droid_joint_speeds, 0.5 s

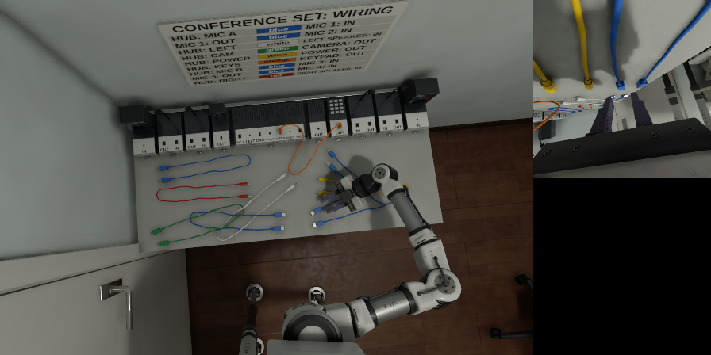R joints 78 86 -114 99 137 -83 66, 569 -93 45, -41 71 -57, -86 -51 -1, 31. Torso joints 675. Base. Camera 489 109 1319, 13 1 -99, 4 -100 0

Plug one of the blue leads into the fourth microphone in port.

[-0.01, -0.06, -0.10, 0.08, -0.07, 0.14, 0.01, 0.72, -0.002, 0.000, 0.000, 0.000]
